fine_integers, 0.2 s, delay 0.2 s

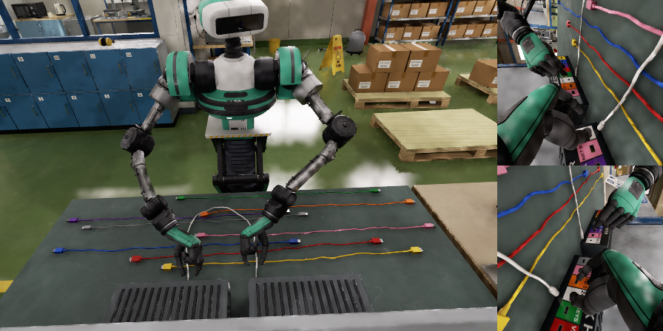R 603 -152 63, 70 0 -72, 1 100 0, 12, tips 15 28 124, 15 66 126, 6 44 74, -10 41 66, -21 39 59. L 578 44 65, 71 2 -71, -2 100 1, 16, tips 15 -25 125, 15 -68 126, 6 -43 73, -10 -40 66, -22 -39 59. Base. Camera 1079 38 795, -81 0 -59, 2 100 -3
60262,-15171,6303,92,23689,15,1221,1469,2757,12391,1535,6590,12559,646,4367,7429,-1021,4052,6566,-2121,3911,5939,57771,4351,6484,-208,23556,179,1558,1523,-2513,12456,1511,-6832,12557,627,-4308,7347,-955,-4022,6610,-2165,-3946,5925,0,0,0

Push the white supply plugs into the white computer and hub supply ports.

60226,-15153,6355,93,23683,11,1272,1472,2700,12396,1541,6672,12560,642,4362,7433,-1025,4050,6574,-2160,3915,5954,48888,4224,6079,-1807,23522,812,1588,1537,-2449,12454,1497,-6877,12556,614,-4309,7411,-958,-4011,6612,-2127,-3944,5866,14,-3,-2
